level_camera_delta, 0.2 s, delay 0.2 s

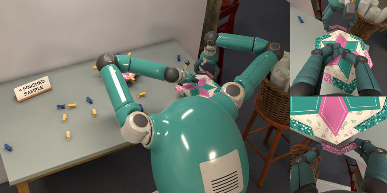R 391 1311 1658, 4 100 7, -88 0 48, 82, tips 0 -50 145, 12 47 146, -12 49 146. L 301 1259 1545, 54 58 61, 79 -12 -60, 0, tips 0 6 145, 12 -3 146, -12 -3 146. Base. Camera 2182, 3 67 74, 100 -5 0

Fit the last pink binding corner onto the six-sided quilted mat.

R500500500500500500485t500509500i500494500m500492500 L540522504500501500500t500499500i500501499m500501499 B500500500
